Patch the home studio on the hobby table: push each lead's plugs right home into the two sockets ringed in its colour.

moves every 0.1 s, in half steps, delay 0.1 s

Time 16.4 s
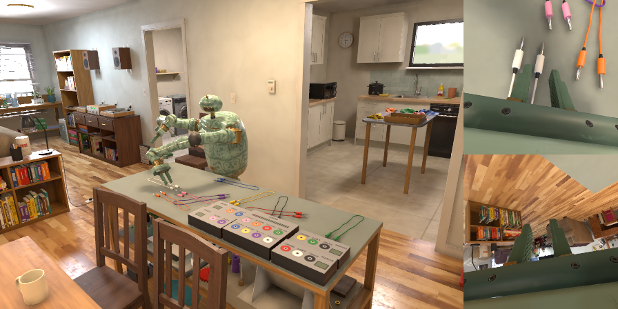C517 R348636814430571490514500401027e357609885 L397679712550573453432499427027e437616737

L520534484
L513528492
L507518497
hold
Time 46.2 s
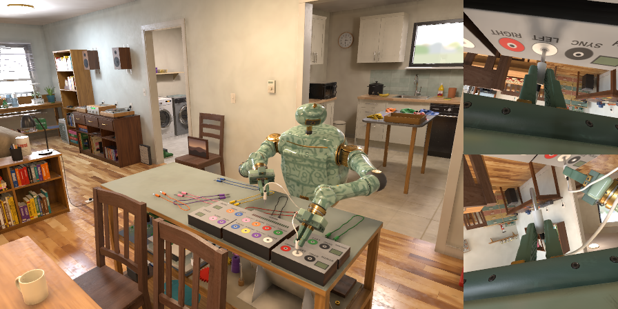C517 R528634553504540409600500504013e516644667 L554664507443569456562500421012e649626565

hold
hold
L502510501
L502520501
L500524500
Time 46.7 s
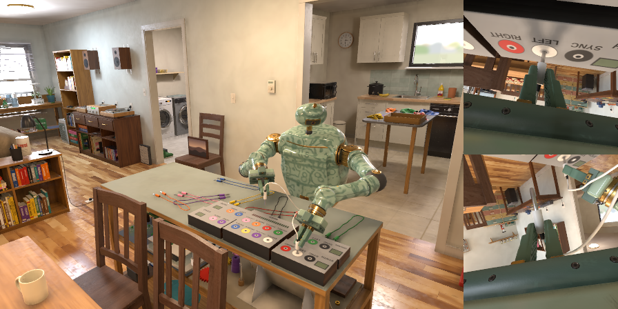C517 R528633553504540409600500504013e516644667 L554665507443569456562500421012e649626565

L498526499
L498526499
L498534499
L498540499
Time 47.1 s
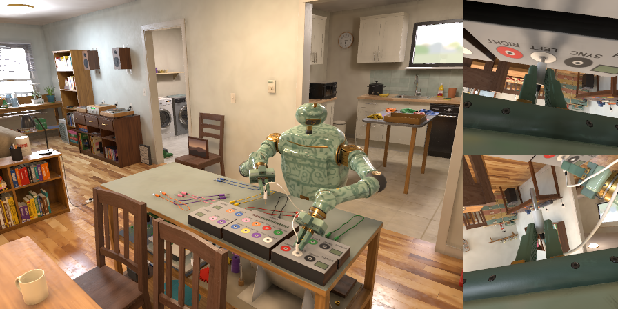C517 R529633553504540409600500504013e516644667 L554668507442568455562500421013e649628565

L498534499
hold
hold
hold
L500518500
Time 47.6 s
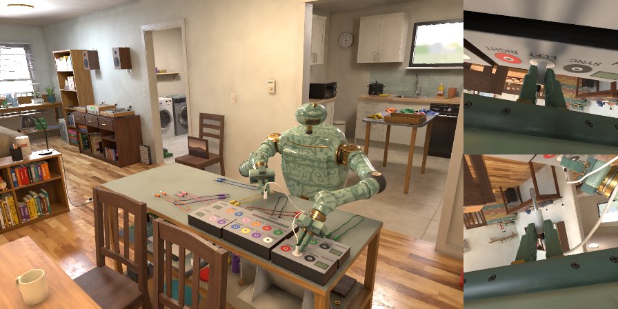C517 R529633553504540409600500504013e516644667 L554670507442567455562500421012e649629565

L501508498
L502502501
L502498501
L502496501
